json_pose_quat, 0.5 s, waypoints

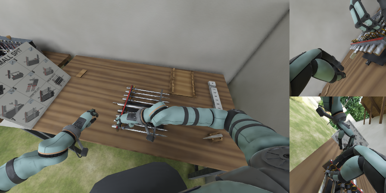R 354 5 108, 14 29 -95, 41 86 32, 18, tips 13 24 104, 18 55 106, 4 56 105. L 425 130 116, 52 -21 -83, -66 52 -55, 3, tips 13 -31 105, 18 -47 105, 3 -47 105. Base. Camera 108 -20 613, 60 -17 -78, -25 -97 2
{"right": {"position": [0.354, 0.005, 0.108], "rotation": [0.035, 0.219, 0.962, 0.157], "gripper": 0.018, "thumb": [0.013, 0.024, 0.104], "index": [0.018, 0.055, 0.106], "middle": [0.004, 0.056, 0.105]}, "left": {"position": [0.425, 0.130, 0.116], "rotation": [0.194, -0.439, 0.849, -0.222], "gripper": 0.003, "thumb": [0.013, -0.031, 0.105], "index": [0.018, -0.047, 0.105], "middle": [0.003, -0.047, 0.105]}, "base": [0.000, 0.000, 0.000]}

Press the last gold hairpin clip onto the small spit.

{"right": {"position": [0.353, 0.005, 0.107], "rotation": [0.033, 0.219, 0.963, 0.153], "index": [0.017, 0.055, 0.104], "middle": [0.003, 0.054, 0.105]}, "left": {"position": [0.426, 0.130, 0.116], "thumb": [0.013, -0.031, 0.104], "index": [0.017, -0.048, 0.105], "middle": [0.003, -0.047, 0.106]}}
